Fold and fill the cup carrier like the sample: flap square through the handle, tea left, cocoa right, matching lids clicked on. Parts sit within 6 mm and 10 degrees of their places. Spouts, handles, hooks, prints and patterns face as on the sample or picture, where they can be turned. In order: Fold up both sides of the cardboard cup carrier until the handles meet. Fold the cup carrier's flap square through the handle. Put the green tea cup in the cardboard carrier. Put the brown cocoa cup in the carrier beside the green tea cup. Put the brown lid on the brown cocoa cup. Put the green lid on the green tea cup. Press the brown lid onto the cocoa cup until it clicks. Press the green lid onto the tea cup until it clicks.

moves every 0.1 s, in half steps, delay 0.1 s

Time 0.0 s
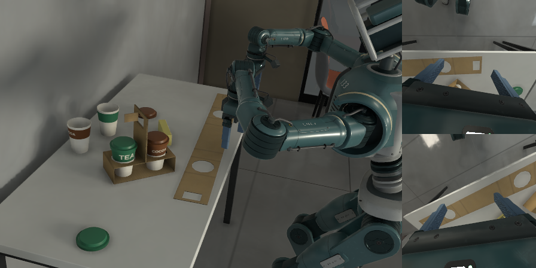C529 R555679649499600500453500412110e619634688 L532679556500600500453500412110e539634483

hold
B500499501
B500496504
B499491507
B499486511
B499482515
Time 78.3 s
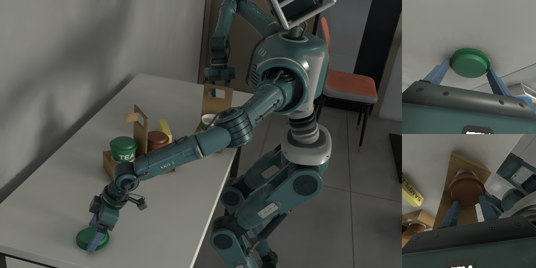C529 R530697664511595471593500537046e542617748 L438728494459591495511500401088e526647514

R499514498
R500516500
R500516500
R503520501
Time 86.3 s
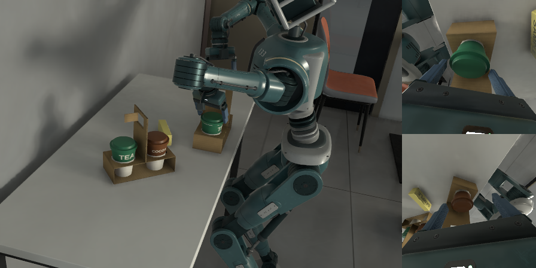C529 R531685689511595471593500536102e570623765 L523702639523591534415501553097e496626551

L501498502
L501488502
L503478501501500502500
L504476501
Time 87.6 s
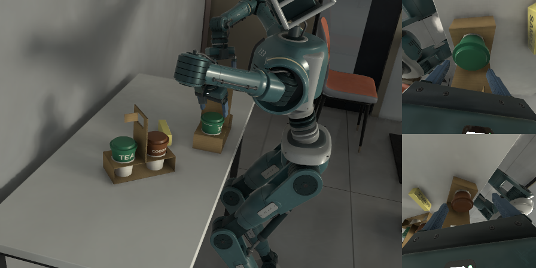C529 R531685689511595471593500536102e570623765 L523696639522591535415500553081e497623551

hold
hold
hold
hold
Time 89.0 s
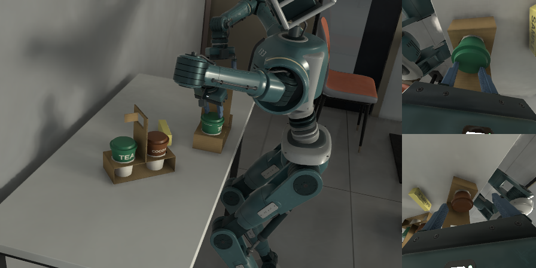C529 R531684689511595471593500536102e570623765 L523699639521591535415500553046e496624551

L499524498
L499526498
L499528498
hold
hold
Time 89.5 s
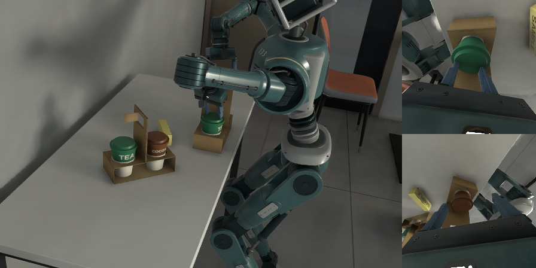C529 R531685689511595471593500536102e570623765 L523699639521591536415499553046e496625551

L499522498497500499540
L499512498497500499540
L496498495497500499540e503492501
L494482489497498499540
L490464482497490497535
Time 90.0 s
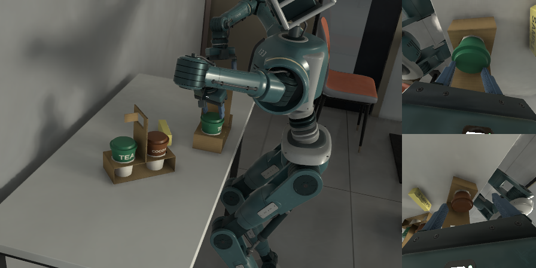C529 R531685689511595471593500536102e570623765 L523699639522591535415500553065e496625550

L489456474494480494500
L487462468492468488500
L487468466491456484500
L487470466487446479500e532482462
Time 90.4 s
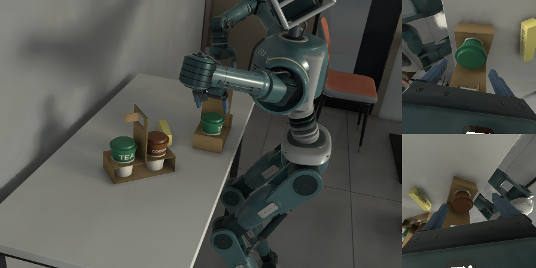C529 R531684689511595471593500536102e570623765 L521691634522591535409507540100e501621543

L490472470484442478500
L491476473487446479500
L494480477488456483500
L496486482492470488500
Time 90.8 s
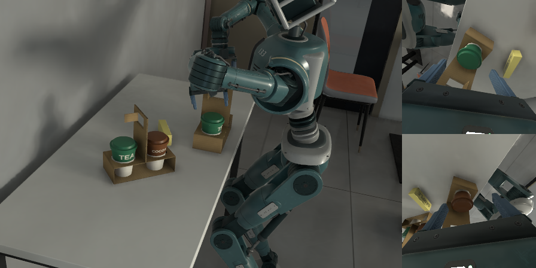C529 R531685689511595470593500536102e570623765 L518685627522591535403523500100e507618535

L497492491496480493500
L499496496
hold
hold
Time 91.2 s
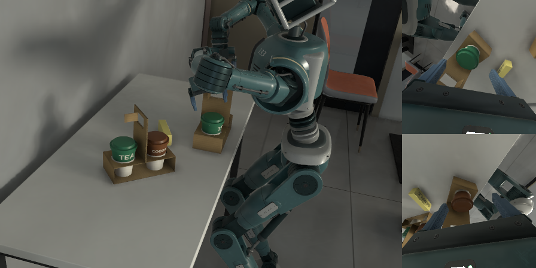C529 R531685689511595471593500536102e570623765 L518683625522591535406529483100e510618532

hold
hold
hold
hold
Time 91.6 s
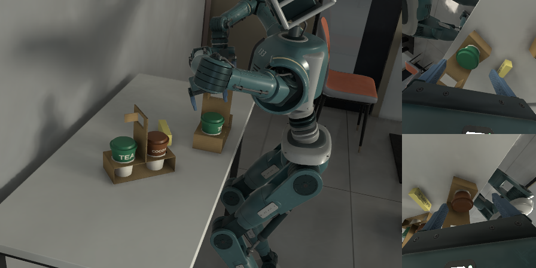C529 R531685689511595471593500536102e570623765 L518683625522591535406529483100e510618532

hold
hold
hold
hold
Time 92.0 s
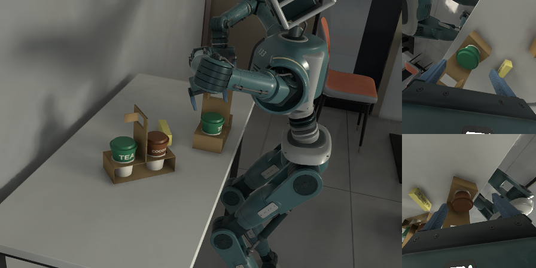C529 R531685689511595471593500536102e570623765 L518683625522591535406529483100e510618532

done
